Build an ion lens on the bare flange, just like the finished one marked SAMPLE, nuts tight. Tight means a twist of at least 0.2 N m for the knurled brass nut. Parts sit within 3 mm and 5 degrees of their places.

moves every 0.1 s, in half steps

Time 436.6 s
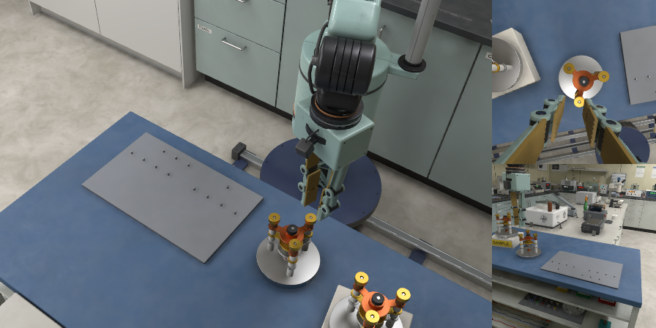C547 R552719432500600499440500580035e575585538

R496540517500436500500
R496538517500444500500
R496524511501468502500
hold
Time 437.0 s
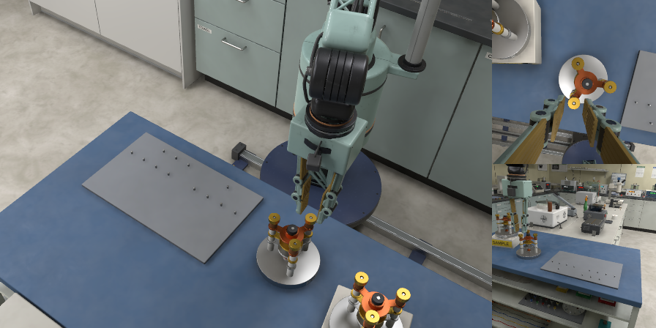C547 R551726435500600500414500550035e574586537

R500500500500500500500
hold
R500500500
hold
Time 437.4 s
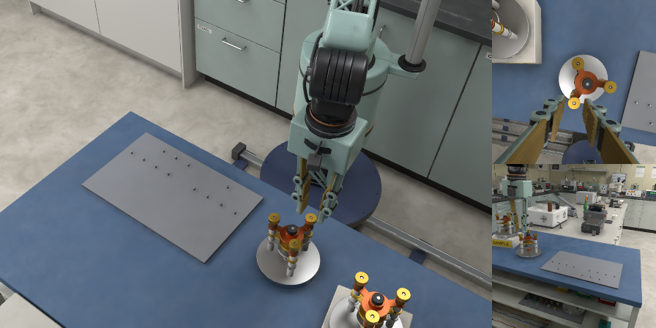C547 R552726435500600500414500551035e574586537

R500512500
R500524500
R500528500
R500520500
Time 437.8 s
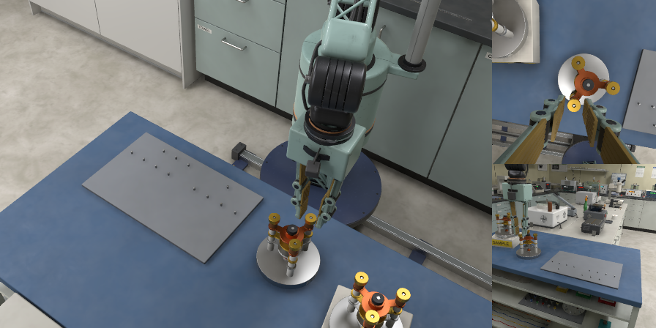C547 R552730435500600500414500551035e574587535

R500514500
R500510500500500500465
hold
hold
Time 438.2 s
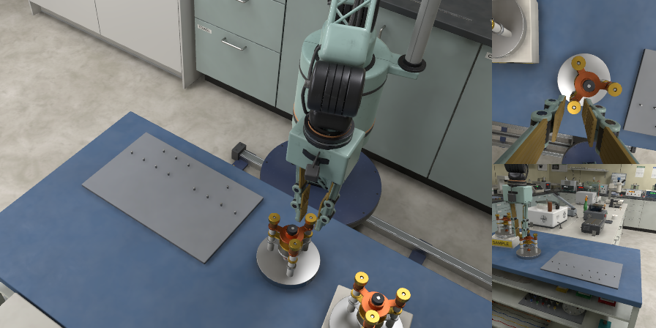C547 R552733435500600500414500551027e574587534

hold
hold
hold
R500500500500504500500
R500500500500522500500
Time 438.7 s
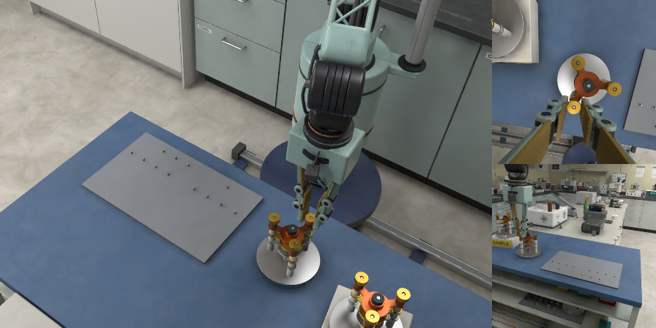C547 R551733435500600500414500552024e574587534

R501500502500544500500
R501500502500554500500
R500500500500554500500
R499500498500554500500
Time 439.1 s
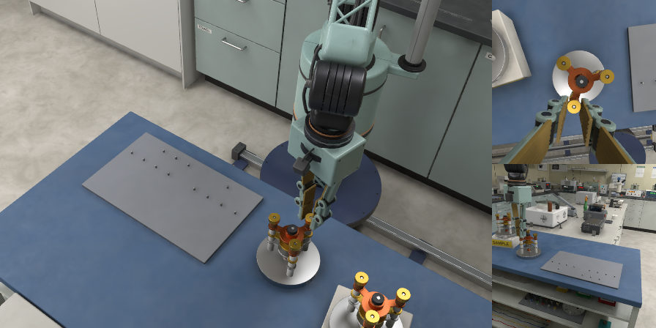C547 R552733436500600500434500575023e574587534

R500500500500554500500
R500500500500540500500
R500500500500526500500
R500500500500520500500
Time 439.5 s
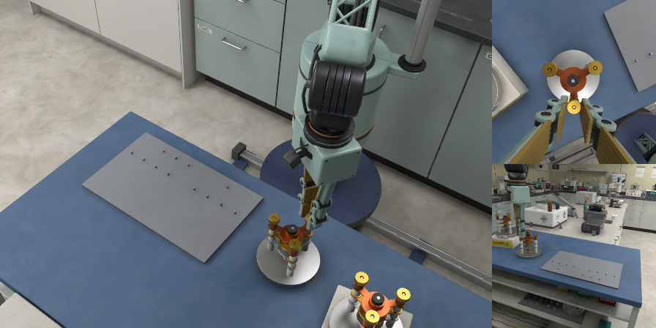C547 R552733435500600500465500594024e574587534

R500500500500520500500
R500500500500520500500
R500500500500520500500
R500500500500534500500
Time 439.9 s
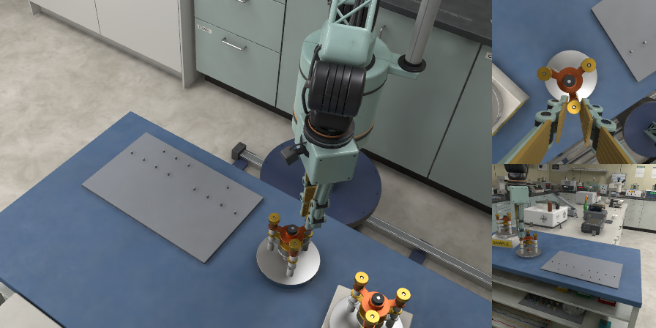C547 R552733436500600500477500597024e574587534

R500500500500548500500
R500500500500552500500
R500500500500550500500
R502500499500532500500
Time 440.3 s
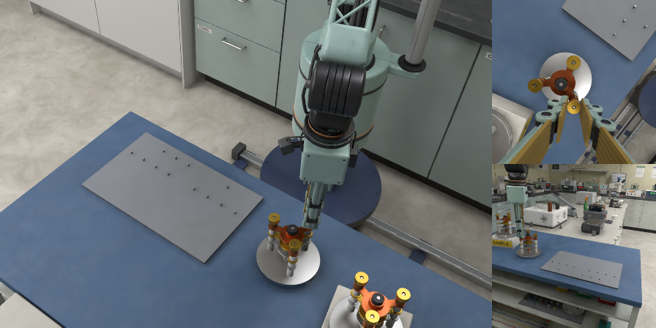C547 R551733436500600500511500599023e574587534

hold
R500500500498504501500
hold
hold
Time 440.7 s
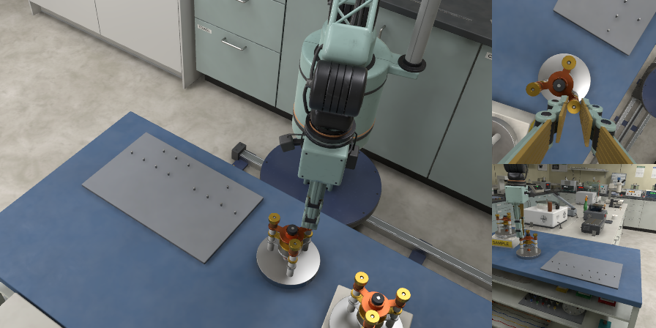C547 R552733436499600500521500598023e574587534

R500500500502524499500
R500500500500550500500
R500500500500558500500
R500500500500558500500
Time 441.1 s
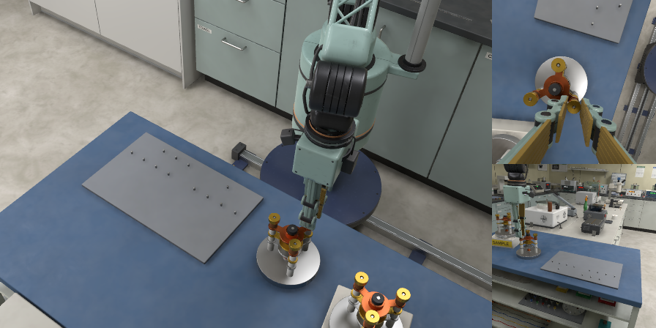C547 R552733436500600500548500588024e574587534

R500500500500558500500
R500500500500554500500
R500498500500534500500
hold
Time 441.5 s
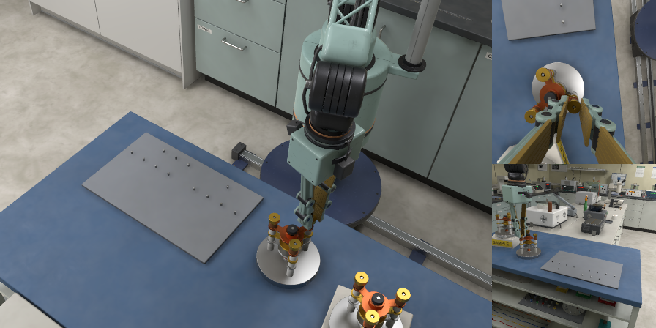C547 R552733436500600501576500565023e574588534

R500500500500500500500
hold
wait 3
R500500500500500500510
R500500500500500500508
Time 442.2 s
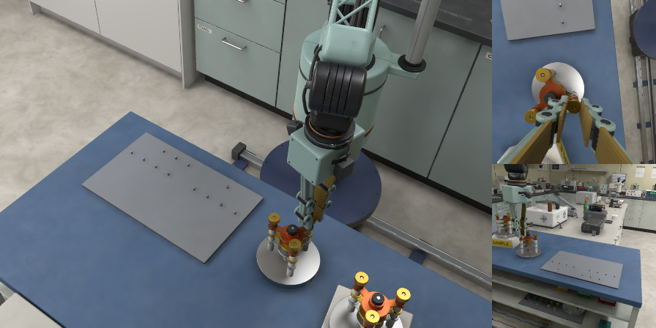C547 R552733436500600501576500565022e574588534

hold
hold
hold
R500478500
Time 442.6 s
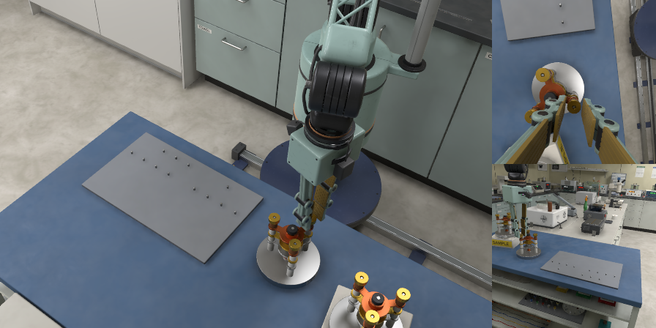C547 R552733436500600500576500565031e574588534

R502446499500500500539
R508414491
R516400482
R525396471
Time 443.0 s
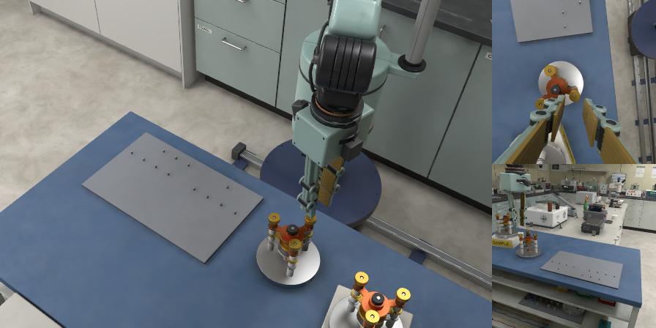C547 R553716434500600500576500565041e576584539

R532398463
R534422459
R531452462
R524478472
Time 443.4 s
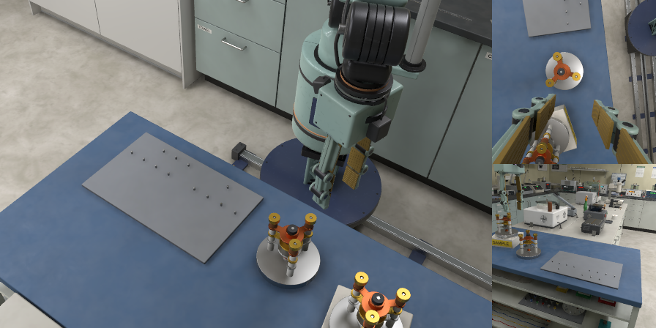C547 R560699426499600500576500565070e580584538

R513492487
hold
hold
hold
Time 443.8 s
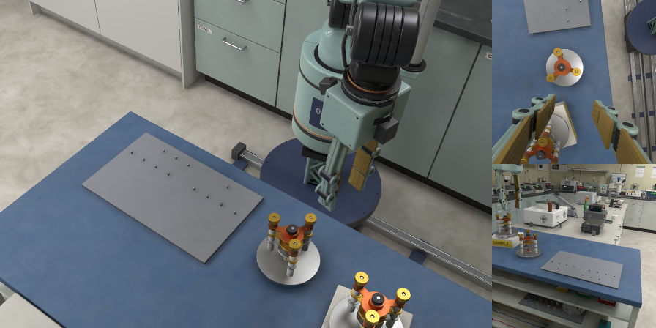C547 R561698424500600501576500565070e580585537

hold
hold
hold
hold
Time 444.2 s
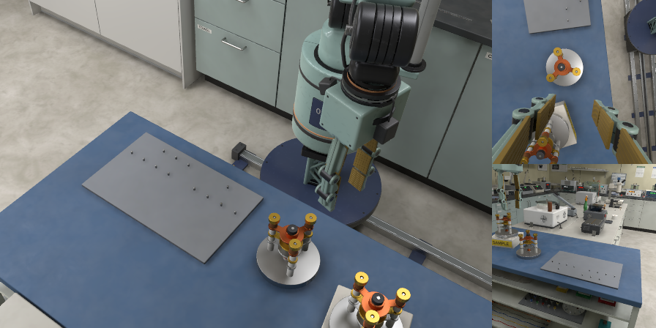C547 R561698424500600501576500565070e580585537

hold
hold
hold
hold
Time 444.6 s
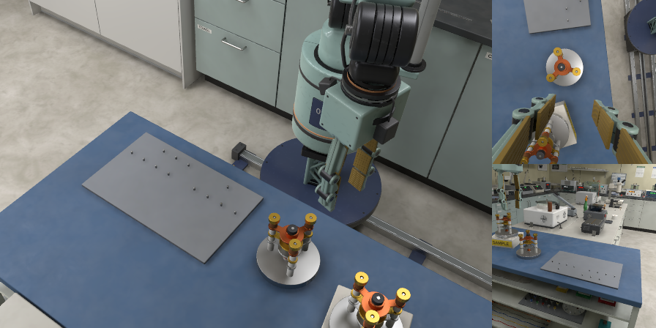C547 R561698424500600500576500565070e580585537

done
